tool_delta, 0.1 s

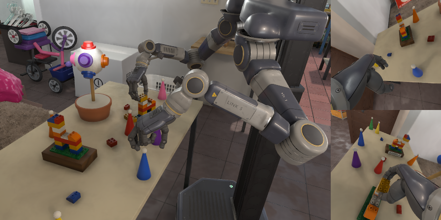R -85 548 1097, 21 96 -17, -61 -1 -80, 42, tips 15 16 124, 24 73 125, 6 73 125, -10 43 55, -22 42 51. L -21 471 623, 0 100 0, 99 0 10, 56, tips 15 -11 124, 24 -82 125, 7 -82 125, -10 -40 66, -21 -39 60. Base. Camera 1422, 3 49 87, 100 -5 0

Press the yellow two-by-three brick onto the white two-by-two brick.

R497500508500500500485t501522496i499489498m500488497r500500500l500500500 L500500500500500500501t500501500i500500500m500500500r500500500l500500500 B500500500
